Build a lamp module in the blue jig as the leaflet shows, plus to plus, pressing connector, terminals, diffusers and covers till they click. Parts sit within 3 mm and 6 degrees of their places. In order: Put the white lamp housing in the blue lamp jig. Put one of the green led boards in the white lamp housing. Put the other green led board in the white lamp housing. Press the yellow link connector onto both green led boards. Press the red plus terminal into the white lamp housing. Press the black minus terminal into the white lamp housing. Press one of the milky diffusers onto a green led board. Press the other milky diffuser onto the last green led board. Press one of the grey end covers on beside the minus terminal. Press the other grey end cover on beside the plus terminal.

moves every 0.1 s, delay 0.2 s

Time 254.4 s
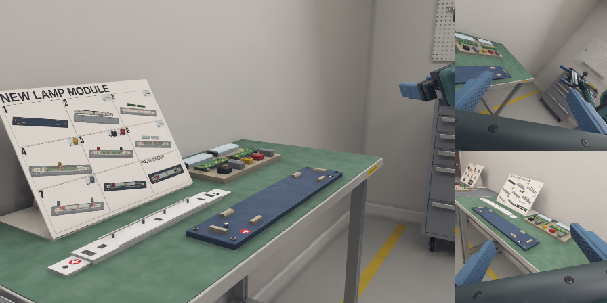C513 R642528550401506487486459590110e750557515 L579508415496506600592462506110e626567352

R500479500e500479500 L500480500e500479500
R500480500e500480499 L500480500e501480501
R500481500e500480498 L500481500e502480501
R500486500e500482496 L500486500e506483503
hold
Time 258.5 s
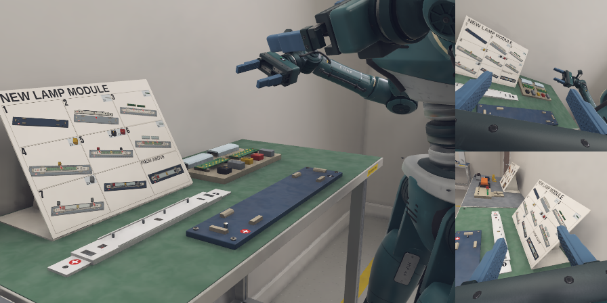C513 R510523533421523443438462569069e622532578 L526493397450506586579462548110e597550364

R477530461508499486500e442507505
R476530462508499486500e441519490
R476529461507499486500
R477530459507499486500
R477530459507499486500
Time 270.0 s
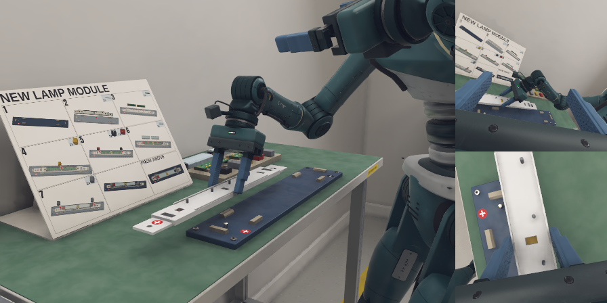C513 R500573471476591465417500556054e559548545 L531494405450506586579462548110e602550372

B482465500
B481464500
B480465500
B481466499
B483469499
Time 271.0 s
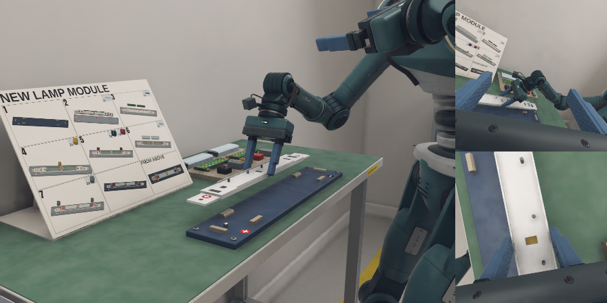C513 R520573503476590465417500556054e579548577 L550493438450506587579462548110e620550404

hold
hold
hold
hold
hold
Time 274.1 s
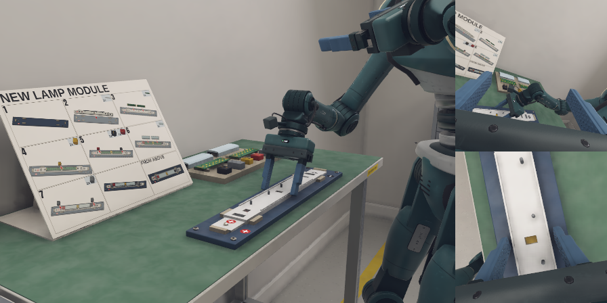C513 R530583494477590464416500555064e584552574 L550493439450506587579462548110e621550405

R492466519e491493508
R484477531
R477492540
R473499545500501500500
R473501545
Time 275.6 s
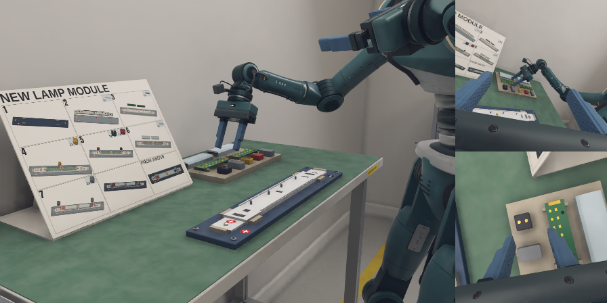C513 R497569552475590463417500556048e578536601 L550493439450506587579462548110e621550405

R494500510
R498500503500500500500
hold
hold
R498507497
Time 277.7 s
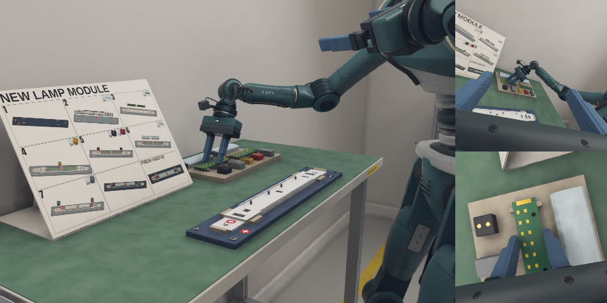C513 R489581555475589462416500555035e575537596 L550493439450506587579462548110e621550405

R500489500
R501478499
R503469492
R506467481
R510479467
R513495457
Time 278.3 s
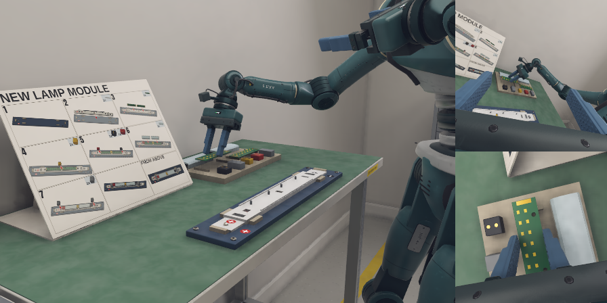C513 R490573554475589463417500555035e575536597 L550493439450506587579462548110e621550405

R515503453500500500500e500512480
R515503452e500512478
R515504452e499510477
R514504453e498508477
R515504453e498508475
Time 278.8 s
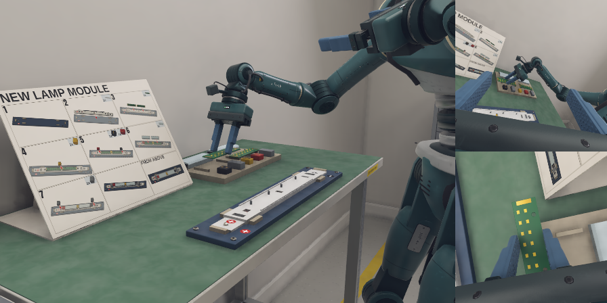C513 R497569532475589463417500555035e573539590 L550493439450506587579462548110e621550405

R515503453
R515503452
R515503453
R514504455
R513503460
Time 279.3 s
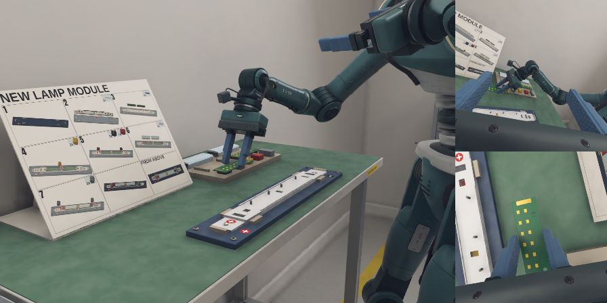C513 R505571504475589463416500555035e571543573 L550493439450506587579462548110e621550405

R510502470e502503478
R506501480
R504501490
R501500497500500501500
hold
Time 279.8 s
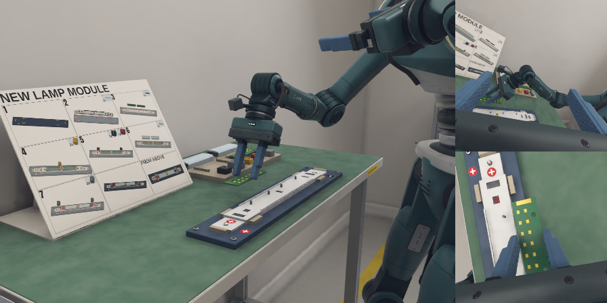C513 R510573488476589463416500555035e571543563 L550493439450506587579462548110e621550405

hold
R505503494
R511506488
R517508483
R519509483e505504495
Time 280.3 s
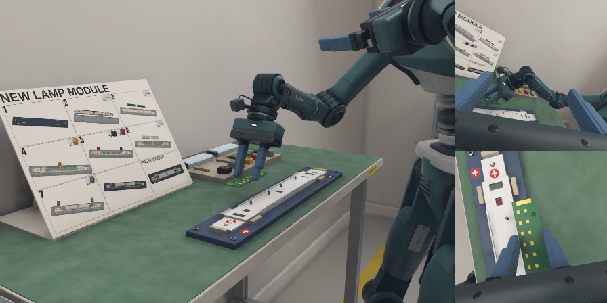C513 R512574486475589462416500555035e572544562 L550493439450506587579462548110e621550405

R516508485e501501498
R510505490e499499500
R505505495e500500501
R502507498
R501508500
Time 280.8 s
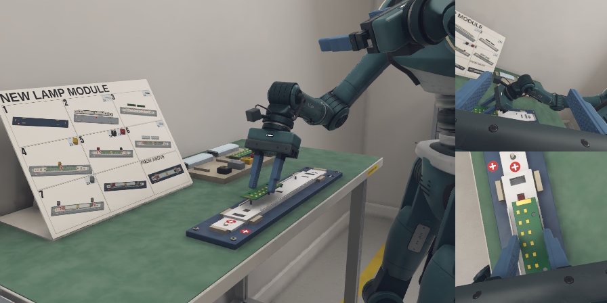C513 R519577478475589463416499555035e573545561 L550493439450506587579462548110e621550405

R500505500
R500504500
R500504500
hold
hold
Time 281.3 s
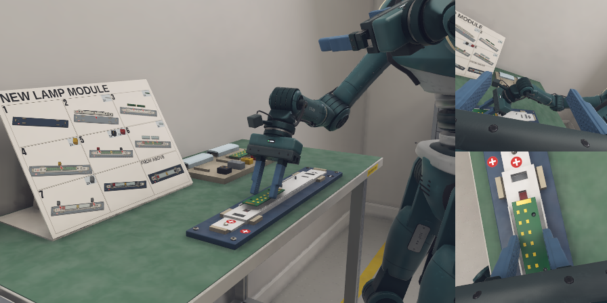C513 R520580478475589462416500555035e574546561 L550493439450506587579462548110e621550405

hold
R500500500500500500514
R500500500500500500507
hold
hold
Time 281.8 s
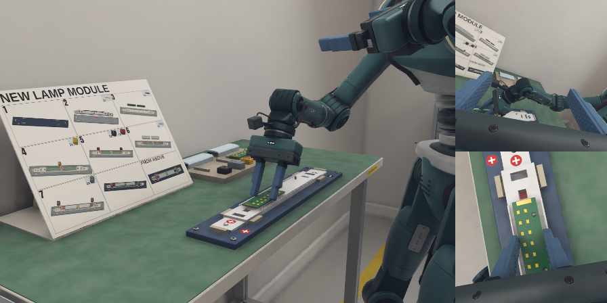C513 R520581478475589462416499555042e574546561 L550493439450506587579462548110e621550405

R500500500
hold
hold
R500488502
R501475506500502499506
R500471517500511496500
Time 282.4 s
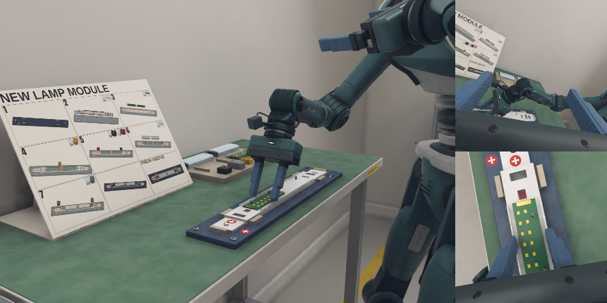C513 R520581478475589463416500555042e574546561 L550493439450506587579462548110e621550405

R499477530501521493500e492493515
R498487537502528491500e490490521
R497496539503530490500e492491521
R497501540503531489500e492490522
R498500540502531489500e490486524
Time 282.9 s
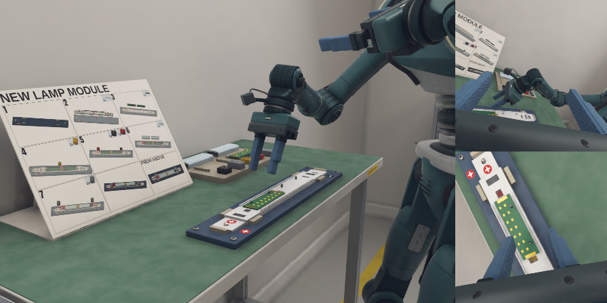C513 R519569492474592472439507579048e570543567 L550493439450506587579462548110e621550405

R498501540502531490500e491485524
R498501539503530490500e494487521
R498501539503530489500e494487520
R498501539502531489500e495486521
R499501539502532490500e498488521
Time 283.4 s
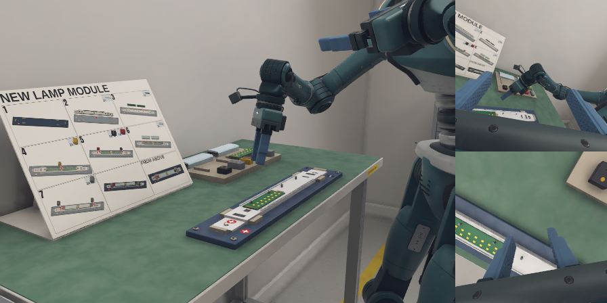C513 R518570515483598490498509600048e566535582 L550493439450506587579462548110e621550405

R499500539502531491500e499488521
R499500539502531492500e501490522
R498500539501532493500e505493520
R498500539501532495500e506491523
R498500538501532496500e508492523
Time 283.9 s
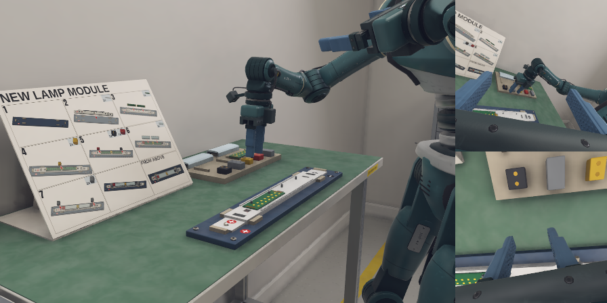C513 R518570534495600499550504587048e566530591 L550494439450506587579462548110e621550405

R497500538500532498500
R497501538500532499500
R497501539500533500500
R497500539500533500500
R496500538501532500500
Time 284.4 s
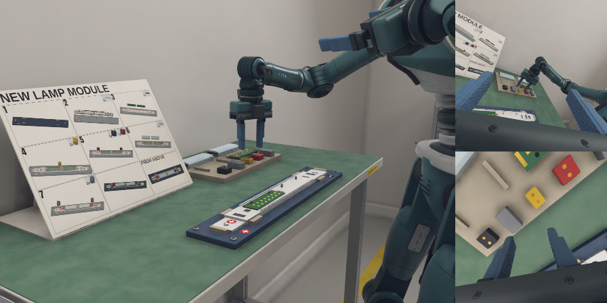C513 R516570556500600499593500537048e573528604 L550493439450506587579462548110e621550405

R496500538501532499500
R497500538500532500500
R497500539500532500500
R497500536501531500500
R497500533501528500500
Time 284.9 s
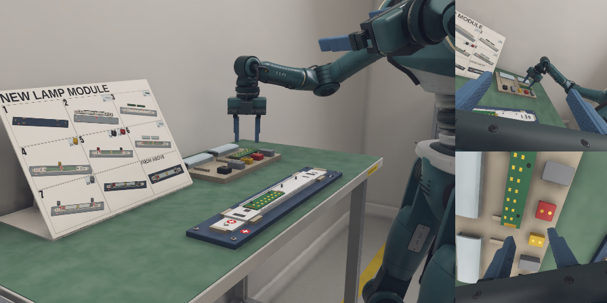C513 R515570575500600499599500484048e579527611 L550493439450506587579462548110e621550405

R498500525500522500500
R498500518500515500500
R499500508500507500500
hold
R500500500
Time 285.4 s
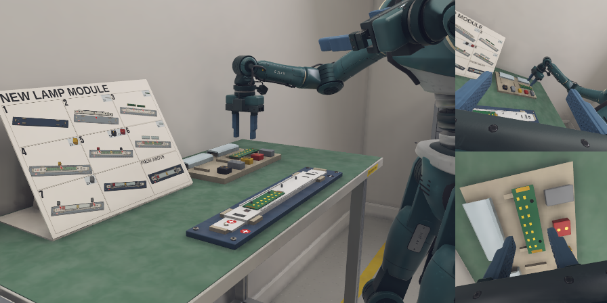C513 R514570589500600499584499446048e583526615 L550493439450506587579462548110e621550405

hold
R500502500
R501511500
R502521500500500501500
R502523500
R501520500
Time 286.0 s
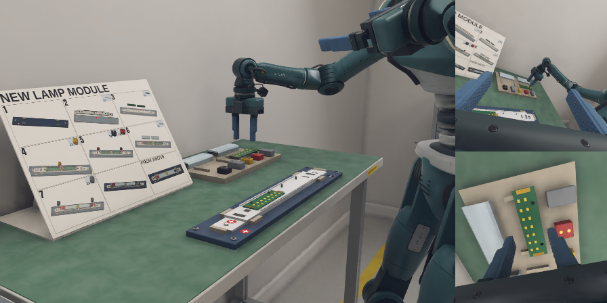C513 R514573589500600499584500446048e584527615 L550493439450506587579462548110e621550405

R500516500
R500513499
R500508499
R500503500
hold
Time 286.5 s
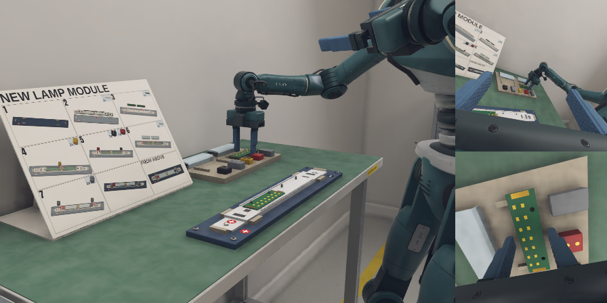C513 R514582589499600499584500446048e586530614 L550493439450506587579462548110e621550405

R500500500500501500460
R500500500500501500460
R500500500500500500460
R500500500500500500464
hold
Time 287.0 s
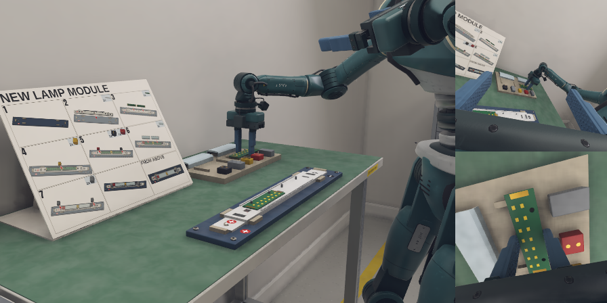C513 R514582589499600499584500445035e586530614 L550493439450506587579462548110e621550405

hold
R500487500
R500475499500498500500
R502466494500491500500
R503465487501483500500
R505476480501475500500
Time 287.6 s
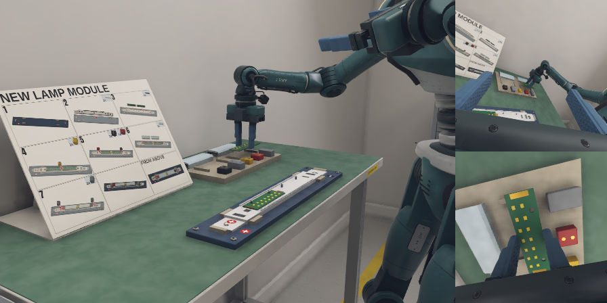C513 R515574588499600499586501450035e585527615 L550493439450506587579462548110e621550405

R506490476500470499500
R506498475500468499500
R506500475500467500500
R506500474500467500500
R506500474500467500500
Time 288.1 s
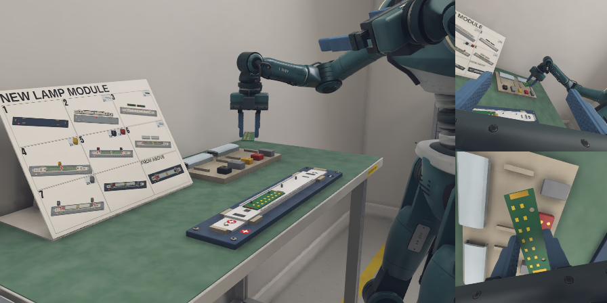C513 R518567576499600500600501501035e581525614 L550493439450506587579462548110e621550405

R506500475500467499500
R507501475500468499500
R506500475499468500500
R506501475500467500500
R506502475500467500500
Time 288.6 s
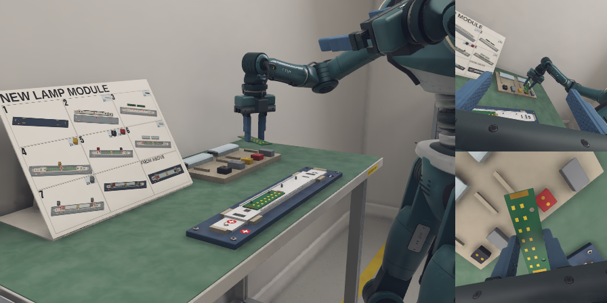C513 R521567563500600500585500553035e578525612 L550493439450506587579462548110e621550405

R506502475500467500500
R507502475500467500500
R506503475500468500500
R506504474500468499500
R506504474500468499500
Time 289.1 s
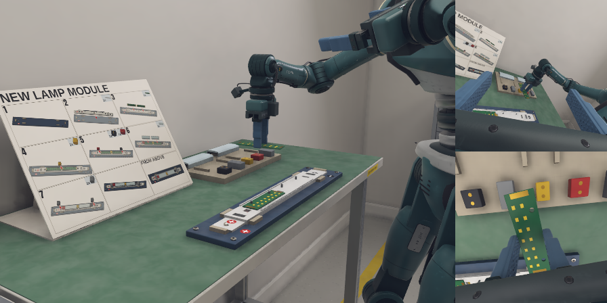C513 R524569549499600501533500595035e572525606 L550493439450506587579462548110e621550405

R506504475500468500500
R507505475499467500500
R506505475499467500500
R506505474500467500500
R506505475500467500500
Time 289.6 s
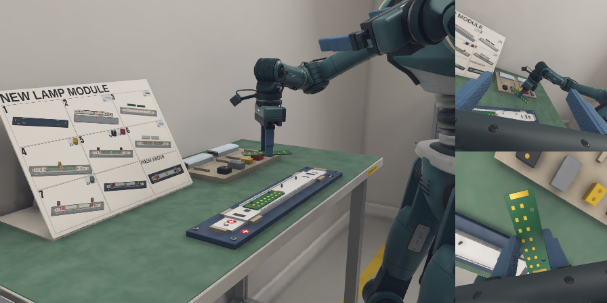C513 R527571535500600500473500596035e566524599 L550493439450506587579462548110e621550405

R506504475500467500500
R506504476500470500500
R506504478500472500500
R504504483500478500500
R502502489500486499500
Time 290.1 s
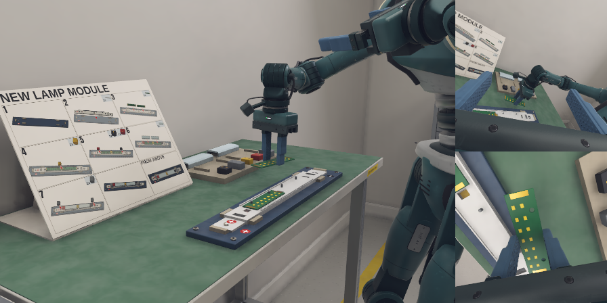C513 R530574522499600501425499566035e561523590 L550493439450506587579462548110e621550405

R501501495500493499500
R501500499
hold
hold
R506502495e502506497
R512505489
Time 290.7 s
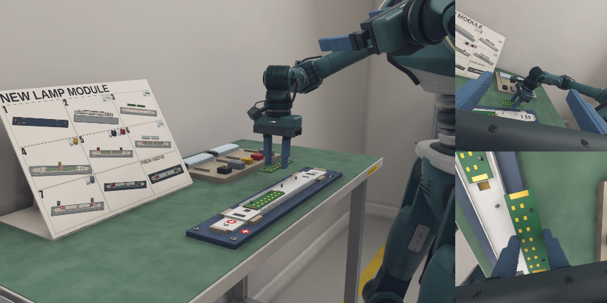C513 R531574519500600501416500555035e560523588 L550493439450506587579462548110e621550405

R518508483499500501500
R520508481
R517507484
R512505489
R506506495
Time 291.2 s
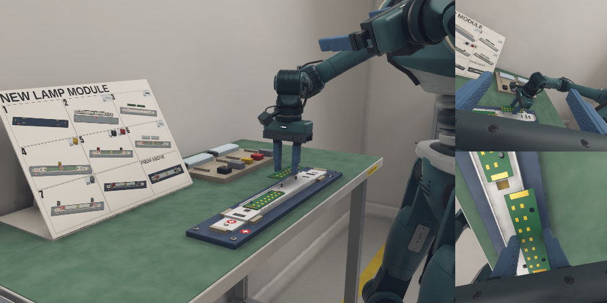C513 R539577512499600500416499555035e561528583 L550493439450506587579462548110e621550405

R501507499
R499506500
R500505500
R501505500
R500504500
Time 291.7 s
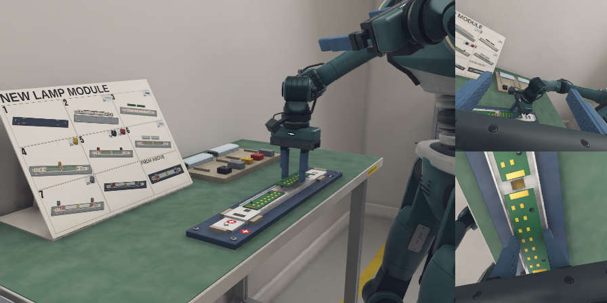C513 R541581510499600500417500555035e561529582 L550493439450506587579462548110e621550405

R500502500
hold
hold
R500500500500500500514
R500500500500500500507
hold
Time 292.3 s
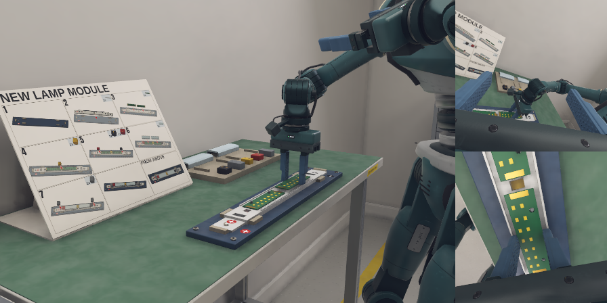C513 R541582510499600500417500555035e562529582 L550493439450506587579462548110e621550405

hold
hold
hold
R500488500
R499477502500500500504
R494472513498500502500
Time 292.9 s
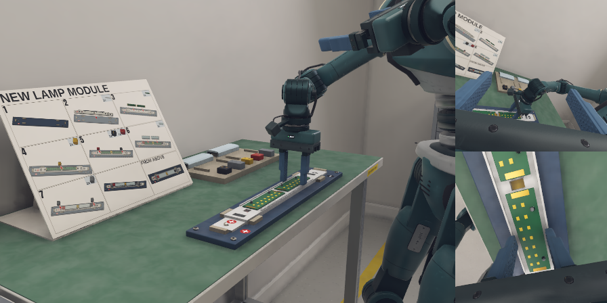C513 R541580510499600500416500555042e561529582 L550493439450506587579462548110e621550405

R489474526495500503500
R485484538493500504500
R483495543492500504500
R482501545492500505500
R481502545492500505500
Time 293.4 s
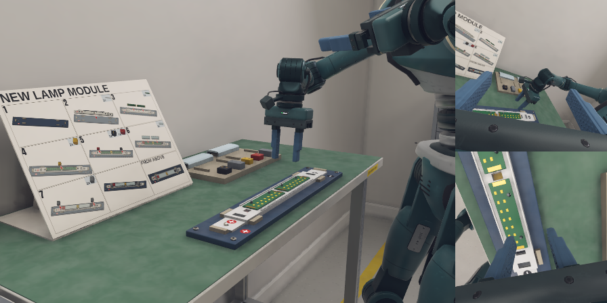C513 R536570522494600492417500555046e563524594 L550493439450506587579462548110e621550405

R482502546492500505500
R482501547492500505500
R482501546492500505500
R481501545492500505500
R482501543492500505500
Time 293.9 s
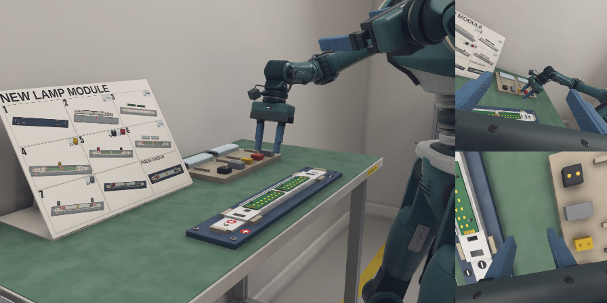C513 R525570549484596476417500555046e582517620 L550493439450506587579462548110e621550405

R484501539493500505500
R488500531495500504500
R492500521496500502500
R495500510
hold
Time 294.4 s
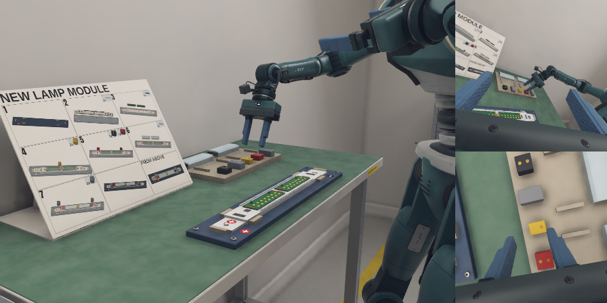C513 R518571568477591465416500555046e593513629 L550493439450506587579462548110e621550405

hold
hold
hold
R499507497
R497515494
R496519493
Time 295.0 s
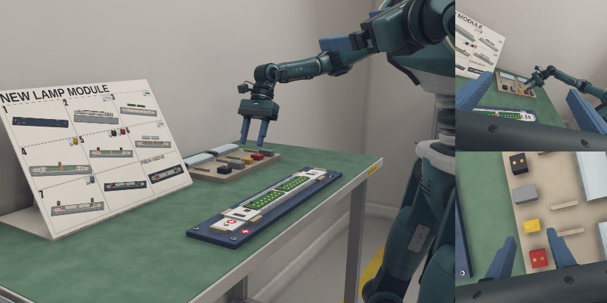C513 R517571568477591465416500555046e593513629 L550493439450506587579462548110e621550405

R495517494500501501500
R496514494
R497512495
R497511496
R498509497
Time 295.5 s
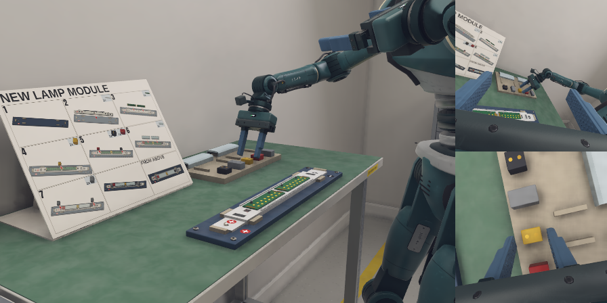C513 R515580565476590465417500556046e590518625 L550493439450506587579462548110e621550405

R499505498
hold
hold
R500500500500500500460
R500500500500500500460
R500500500500500500460
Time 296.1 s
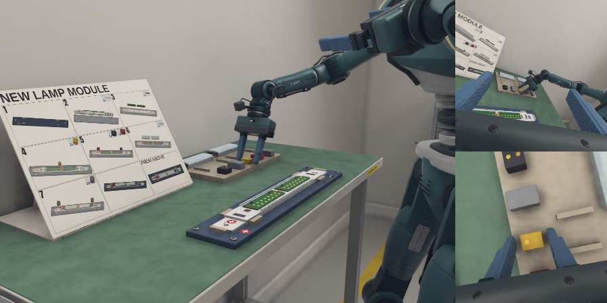C513 R515583564476590465417500556046e589519624 L550493439450506587579462548110e621550405

R500499500500500500464
hold
hold
hold
hold
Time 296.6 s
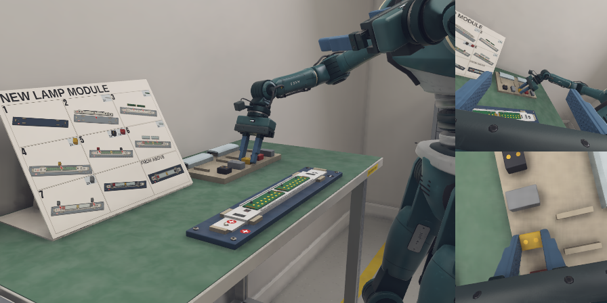C513 R515582564476590465417500556029e589519624 L550493439450506587579462548110e621550405

R499488500
R500475499
R503467490
R507468477
R511480463
R514494453
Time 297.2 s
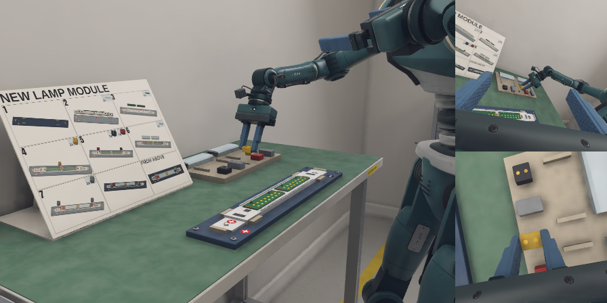C513 R515572561476590465417500556029e589516625 L550493439450506587579462548110e621550405

R516503448500499500500
R517504447
R516503448
R516503447
R516503447
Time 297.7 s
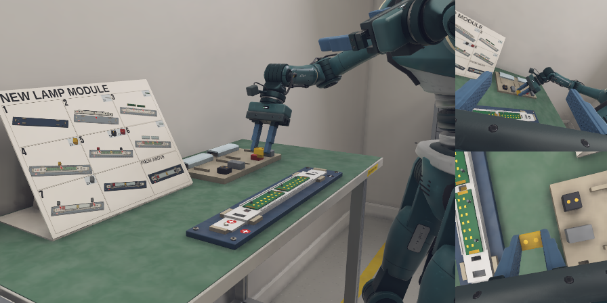C513 R524570532476591465417500555029e579523614 L550493439450506587579462548110e621550405

R516504448
R516504450
R514503454
R511502464
R507501476
